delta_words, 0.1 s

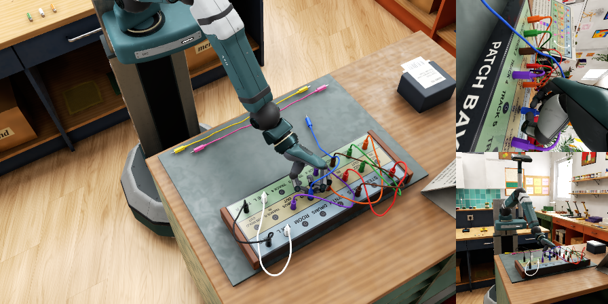R 134 1065 614, -2 72 -70, 99 -10 -13, 4, tips 17 33 107, 19 59 107, 6 44 70. Base. Camera 1147, -6 81 58, 100 7 0

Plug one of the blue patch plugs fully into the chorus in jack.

R right 1 up 12 near 7 tipaway 1 ccw 2 tipleft 5 open 5t501498499i498506500m500500504 B500500500
